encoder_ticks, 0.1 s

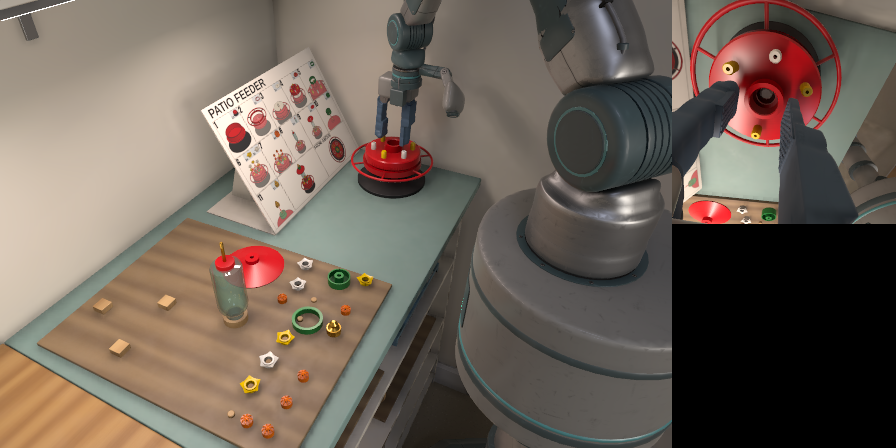R joints 41 45 101 0 34 -127, 451 -368 122, -1 1 -100, -100 7 1, 46. Torso joints 337. Base. Camera 64 645 694, 39 -69 -61, -88 -48 -1
2517,2563,3195,2049,2440,603,46,337,0,0,2048

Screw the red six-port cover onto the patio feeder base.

2516,2577,3190,2050,2432,597,46,337,0,0,2048
